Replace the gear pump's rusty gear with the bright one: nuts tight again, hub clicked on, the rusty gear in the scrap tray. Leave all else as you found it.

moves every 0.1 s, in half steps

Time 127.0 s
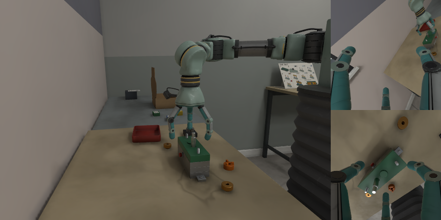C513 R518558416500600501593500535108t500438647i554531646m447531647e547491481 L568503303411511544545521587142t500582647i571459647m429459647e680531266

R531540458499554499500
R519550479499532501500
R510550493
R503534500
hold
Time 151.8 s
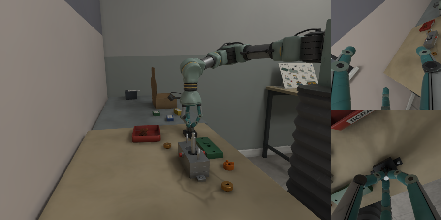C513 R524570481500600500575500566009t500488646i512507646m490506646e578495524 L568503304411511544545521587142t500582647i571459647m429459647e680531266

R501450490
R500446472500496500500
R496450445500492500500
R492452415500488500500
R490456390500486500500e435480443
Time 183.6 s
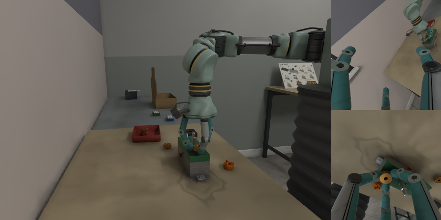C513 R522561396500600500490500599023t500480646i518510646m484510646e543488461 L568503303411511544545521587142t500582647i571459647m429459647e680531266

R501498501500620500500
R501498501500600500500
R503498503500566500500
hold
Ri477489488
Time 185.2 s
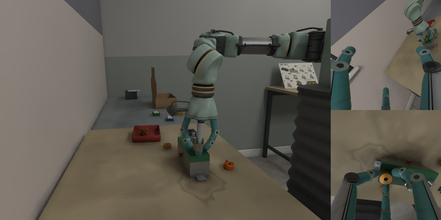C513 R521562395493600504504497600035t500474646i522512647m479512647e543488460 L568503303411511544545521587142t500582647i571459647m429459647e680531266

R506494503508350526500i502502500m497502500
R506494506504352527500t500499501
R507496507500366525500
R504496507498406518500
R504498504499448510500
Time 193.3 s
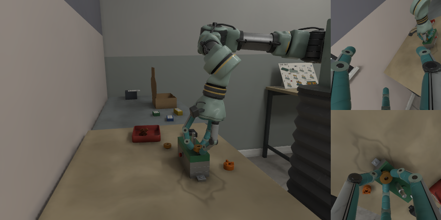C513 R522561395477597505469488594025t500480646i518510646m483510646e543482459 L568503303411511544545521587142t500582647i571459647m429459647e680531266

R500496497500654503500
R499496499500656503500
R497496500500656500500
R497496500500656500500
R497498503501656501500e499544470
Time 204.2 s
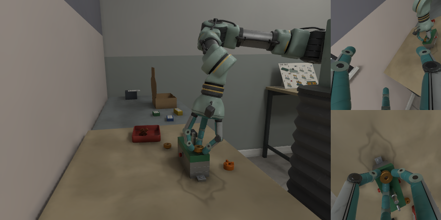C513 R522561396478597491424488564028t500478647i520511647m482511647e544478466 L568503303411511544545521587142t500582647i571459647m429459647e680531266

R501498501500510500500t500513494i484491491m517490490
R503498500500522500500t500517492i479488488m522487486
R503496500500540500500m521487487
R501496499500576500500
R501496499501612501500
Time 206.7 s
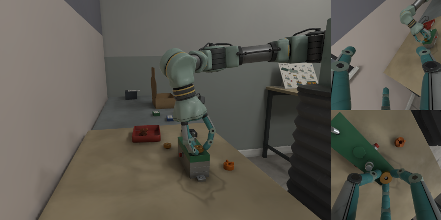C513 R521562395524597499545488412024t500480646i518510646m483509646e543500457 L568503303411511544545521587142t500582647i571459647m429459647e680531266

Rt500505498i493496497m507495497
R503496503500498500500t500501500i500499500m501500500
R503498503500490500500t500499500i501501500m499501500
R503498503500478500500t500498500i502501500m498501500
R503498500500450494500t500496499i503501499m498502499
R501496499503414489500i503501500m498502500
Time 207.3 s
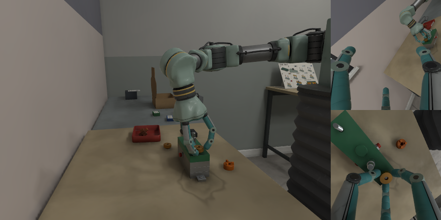C513 R521562396524597502554488417030t500477646i520512646m480511647e542499456 L568503303411511544545521587142t500582647i571459647m429459647e680531266

R501496496507382482500t500498500i502501500m498501500
R501494493513362479500
R504494493516352479500t500499501m498501500
R506492494514346486500i501501500
R508494500510344493500
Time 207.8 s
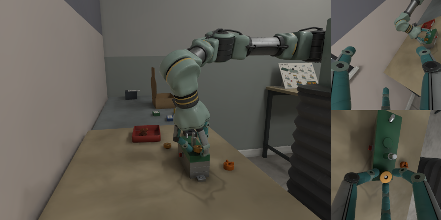C513 R521561395521592532598481489036t500474646i522513646m478513647e543489435 L568503303411511544545521587142t500582647i571459647m429459647e680531266

R508496503504344499500t500499500
R511498506501344499500
R511498506501344499500e498462535
R511498506499344499500
R510498507497344497500
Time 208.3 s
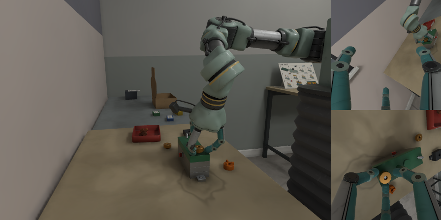C513 R522561395481591536555479581037t500473646i523513646m477513647e544480439 L568503303411511544545521587142t500582647i571459647m429459647e680531266

R507498507493346490500
R506498509490346482500
R504500510490346473500
R501500510495348475500
R500498508497366480500
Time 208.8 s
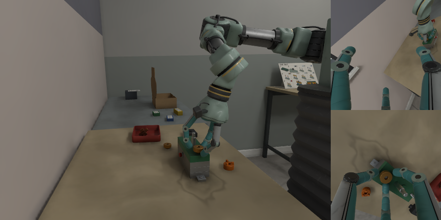C513 R522562396472596501453485587037t500473646i523513646m477513647e544476459 L568503303411511544545521587142t500582647i571459647m429459647e680531266

R499498504499410490500
hold
hold
hold
hold
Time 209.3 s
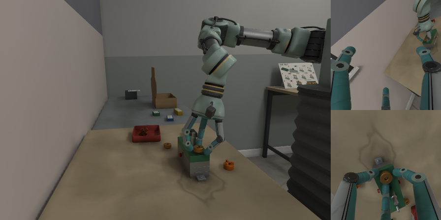C513 R522562395477597491423488562037t500473646i523513646m477513647e544476465 L568503303411511544545521587142t500582647i571459647m429459647e680531266

Rt500502500i499499500m502499500
Rt500505500i497498500m504498500
R503498503500502500500m504498500
Rt500505500i497498500m504498500
R503496503500504500500t500505500i497498500m504498500
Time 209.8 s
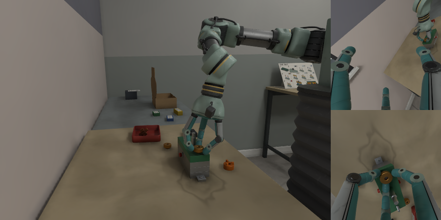C513 R522562396477597491423488563029t500478647i520512646m481511647e544476465 L568503303411511544545521587142t500582647i571459647m429459647e680531266

R503496503500504500500t500499500i496498500m501500500
R501496501500506500500t500503499i496498499m505497498
R501498501500510500500t500510495i488493494m513492493
R501498501500522500500t500514494i485492492m516490491
R501498501500540500500
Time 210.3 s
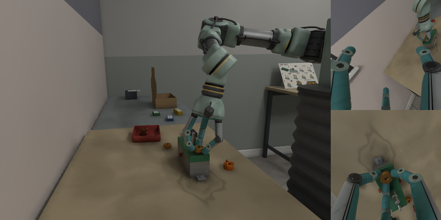C513 R522562396477597493427488567025t500480646i519510646m483511646e544476464 L568503303411511544545521587142t500582647i571459647m429459647e680531266

R503496500500576500500t500512495
R501496499500612500500m514491493
R500496497500638500500
R500496497501650501500
R499496499501656501500
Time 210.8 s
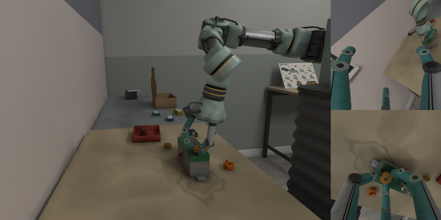C513 R522562395479597509489488599025t500480646i518511646m482510646e543478455 L568503303411511544545521587142t500582647i571459647m429459647e680531266

R499498499501656501500
R497498500501656501500
R497498500501656501500
R499496501501656501500
R497496503501656501500
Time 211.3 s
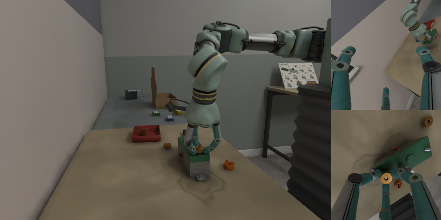C513 R521562395498597524582487556025t500480646i518511646m482510646e543484446 L568503303411511544545521587142t500582647i571459647m429459647e680531266

R499496504500656500500
R499498504500656500500
R500496506500656500500
R500498506501654501500
R501496507501646501500
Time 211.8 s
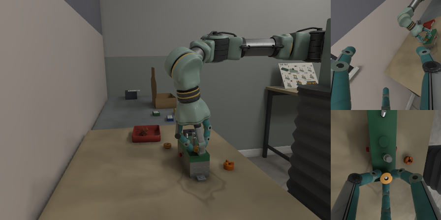C513 R521562395520597513588488454025t500480646i518511646m482510646e542492449 L568503303411511544545521587142t500582647i571459647m429459647e680531266

R501496507500632500500
R503496506500592500500i487492493
R501496504500552500500
R503496503
Ri486491492m515490491
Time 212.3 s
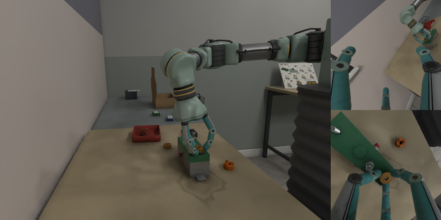C513 R521562395524597499546488412025t500480646i518510646m482510646e542497457 L568503303411511544545521587142t500582647i571459647m429459647e680531266

Rm515490492
hold
Rt500506498i493496497m508495497
R503496503499498499500t500501500i500500501m500501500
R503498503499490499500t500499500i501501500m499501500
R501498501500478497500t500498500i502501500m498501500
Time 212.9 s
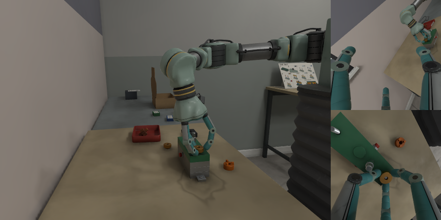C513 R521562396524597499547488412028t500478647i519511647m481511647e542497457 L568503303411511544545521587142t500582647i571459647m429459647e680531266

R501498499501450496500t500496499i503502499m498502499
R500496497503416489500i503502500m498502500
R501496496507384482500t500497500i502501500
R503496494511364477500t500498500m498501500
R504494493514354480500
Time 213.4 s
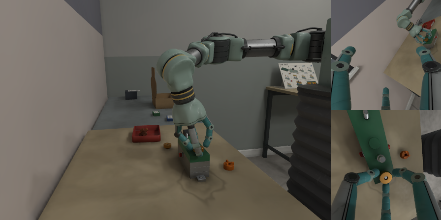C513 R521562395527595517586484451035t500475646i522513646m478513647e542491443 L568503303411511544545521587142t500582647i571459647m429459647e680531266

R506494497513350487500
R507496499510346493500
R510496504506346497500i501500500
R511496503503344500500i501501500
R511496506500344500500
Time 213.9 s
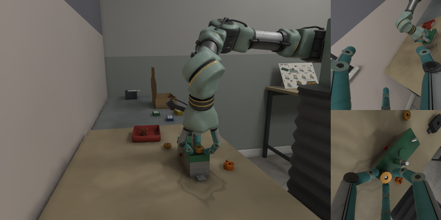C513 R521561395499591541585480548036t500474646i523513646m477513646e544481434 L568503303411511544545521587142t500582647i571459647m429459647e680531266

R511498506499344499500m499500500e498460549
R510498507497346497500e497468571
R508498509494346491500
R504498510490346482500
R503500511492346474500
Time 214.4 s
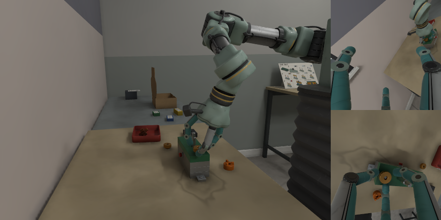C513 R522561395468593517497481598037t500473646i523514646m477513646e544474448 L568503303411511544545521587142t500582647i571459647m429459647e680531266

R501500510495348475500
R500500508497362480500
R500498503499406487500
R501498501500450494500
hold
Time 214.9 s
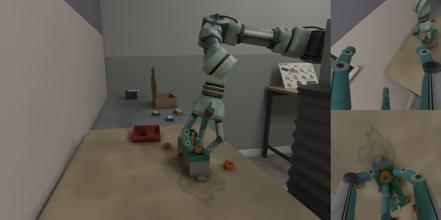C513 R522562396477597492424488564037t500473646i523514646m477513646e545474463 L568503303411511544545521587142t500582647i571459647m429459647e680531266

hold
hold
Rm501500500
Rt500504500i497498500m504498500
R500498503500502500500
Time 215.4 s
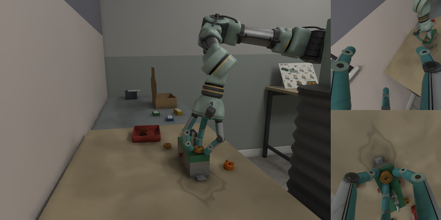C513 R522562396478597491423488562034t500476646i522513646m479512646e545474464 L568503303411511544545521587142t500582647i571459647m429459647e680531266

Ri497498500m504498500
R501498501500504500500t500504500i497498500m504498500
Ri497498500m504498500
R503498503499506501500t500499500i497498500m499500500
R503498503499510501500t500505498i493496497m507496497
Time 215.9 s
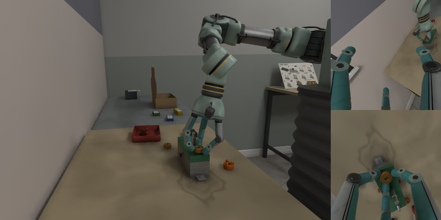C513 R522562396477597492424488564029t500478646i519511647m481511647e545474463 L568503303411511544545521587142t500582647i571459647m429459647e680531266

R501498501500522500500t500511495i485491492m516491492
R503498500500540500500t500512495
R501496499500576500500
R501496499500612500500t500510496i486493493m513491493
R500496497500638500500i485494493
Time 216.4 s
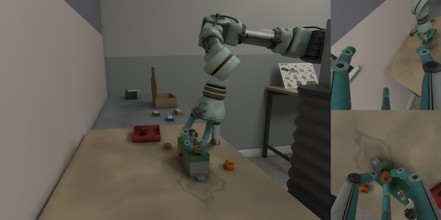C513 R522562396477597502460488591025t500480646i519509646m483511646e544475459 L568503303411511544545521587142t500582647i571459647m429459647e680531266

R500496497500650500500m512490493
R500496497500656503500
R499498499500656503500t500511495i484493492m514490492
R499496499501656501500t500510496i486494493m513491493
R497496500501656501500
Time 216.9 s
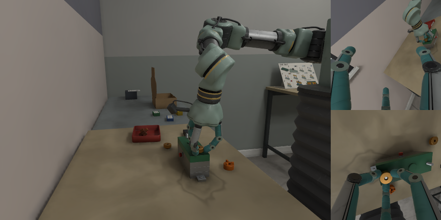C513 R522562395491597522560488579025t500480646i518510646m483510646e543479448 L568503303411511544545521587142t500582647i571459647m429459647e680531266

R496496501500656500500t500511495i484493492m514490492
R497498503501656501500t500510496i485494493m513490493
R496496504500656500500
R497498506501656501500
R499496507500656500500
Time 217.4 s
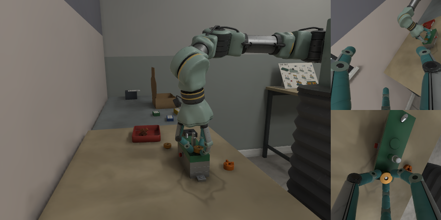C513 R521562395515597519598488485025t500480646i518510646m483510646e542487446 L568503303411511544545521587142t500582647i571459647m429459647e680531266

R499498507501654501500
R500498508500646500500
R501496507501632499500
R501496507500592500500
R501496504500552500500
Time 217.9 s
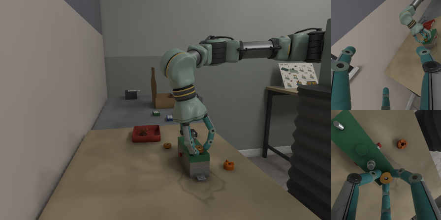C513 R521562395524597500550488414025t500480646i518510646m483510646e542494455 L568503303411511544545521587142t500582647i571459647m429459647e680531266

Rt500511495i485493492m514490492
Ri484492492m515489491
Rt500510496i486494493m513490493
hold
Rt500505498i492497497m507495497
R503496503500498500500t500500499i499500500m501500500
R503498503500490500500t500499500i501501500m499501500
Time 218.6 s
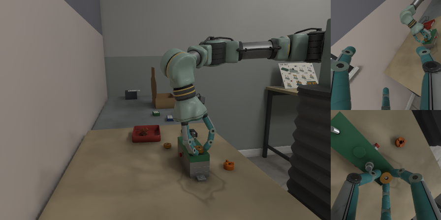C513 R521562395524597499546488412027t500478646i519511647m482511647e542495457 L568503303411511544545521587142t500582647i571459647m429459647e680531266

R503498503501478499500t500498500i502501500m498501500
R503498500501450496500t500497500i503502499m497501499
R501496499503416489500t500497500
R501496496507384482500
R503496494511364477500
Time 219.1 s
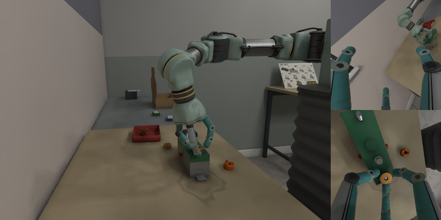C513 R521562395527595514581486443034t500475646i522513646m479512646e542491448 L568503303411511544545521587142t500582647i571459647m429459647e680531266

R504494493516354479500
R506494494514350486500
R509496497510346493500
R510496501506346497500m499501500
R511496506501344499500t500499501i500500501m498501501
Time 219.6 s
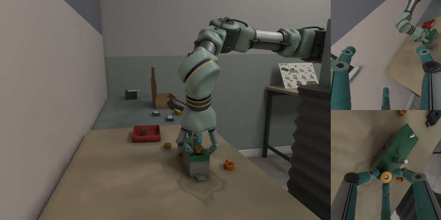C513 R521561395503591540590480539035t500475646i522513646m478512646e544482432 L568503303411511544545521587142t500582647i571459647m429459647e680531266

R511498506501344499500i501500501
R510498507499344499500
R510498507497346497500t500499500
R508500509494346491500
R506500509490346482500
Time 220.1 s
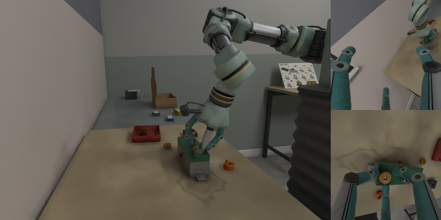C513 R522561395468592521507480598037t500474647i523513647m477513646e545473442 L568503303411511544545521587142t500582647i571459647m429459647e680531266

R504500510490346473500
R500500511495348475500m499501500
R500500508497362480500
R499498504499404490500
R501498501
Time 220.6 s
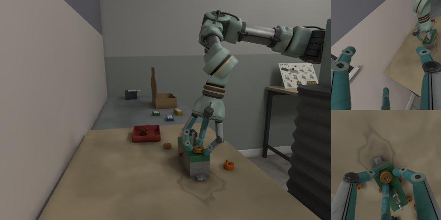C513 R522562396477597492425487565037t500473646i523513647m477513646e545471461 L568503304411511544545521587142t500582647i571459647m429459647e680531266

R501498501m499502501
Rm499501501
Rm499501501
Rt500501500i498500500m500500501
Rt500505500i496498500m504498500
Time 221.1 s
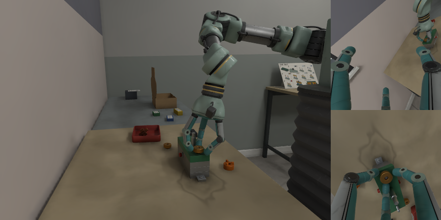C513 R522562396477597491422488562036t500474646i522513647m478513647e545472463 L568503303411511544545521587142t500582647i571459647m429459647e680531266

R501500504500502500500i496498500m504497500
Rt500505500i496497500m504497500
R501500501500504500500t500505500i496497500m504497500
Rt500506500i499500500m505497500
R501498501500504500500t500505497i494497497m506497497
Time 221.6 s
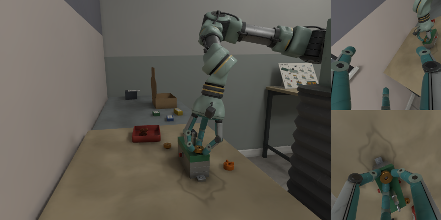C513 R522562395477597491424488563027t500478648i519511647m482511647e545472462 L568503303411511544545521587142t500582647i571459647m429459647e680531266

R500500503500504500500t500512494i486492492m514492492
R500500503500506500500t500516491i480488488m519488488
R503498503500516500500i480489489m520488489
R503496503500532500500t500517491i480489489m521488488
R504496501500564500500
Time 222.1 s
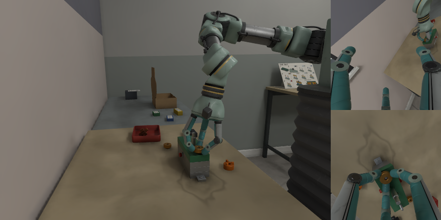C513 R522562396477597494431488572024t500480646i518509646m483510646e545472461 L568503303411511544545521587142t500582647i571459647m429459647e680531266

R503496500500602500500t500517492
R503496497500632500500t500514494i481492490m517489490
R500496497501648501500t500511496i484494493m513490493
R500496497501654501500
R500496497501656501500t500511495i484495493m513491493
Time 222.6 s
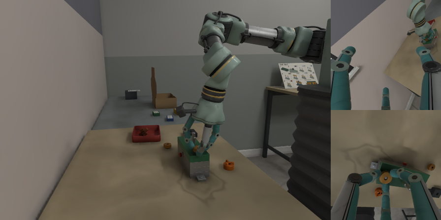C513 R522562395482597515515487598024t500480646i518509646m483510646e544474451 L568503303411511544545521587142t500582647i571459647m429459647e680531266

R499496499500656503500
R497498500500656503500
R497496500500656503500
R497498503500656500500
R497496503500656500500
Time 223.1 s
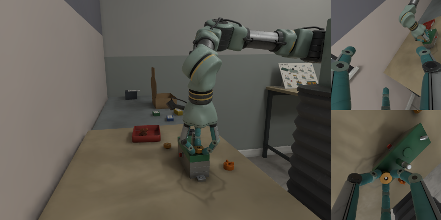C513 R521562395504597523594488533024t500480646i518510646m483510646e543481444 L568503303411511544545521587142t500582647i571459647m429459647e680531266

R499496504500656500500
R499496504500656500500
R500496506500656500500
R500496506500650500500
R501496507501640499500t500512495i482494492m515489491
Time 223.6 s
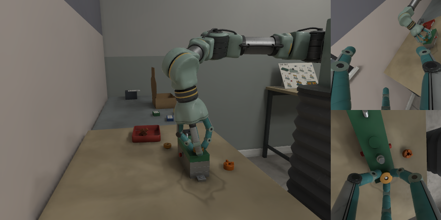C513 R521562395522597507575488435024t500480646i519508646m484512646e542488450 L568503303411511544545521587142t500582647i571459647m429459647e680531266

R501496507501606499500t500514494i479494490m516486490
R503496506501564499500t500515493i476494488m517484488
Rt500515493
R503496503500510500500m517484488
hold
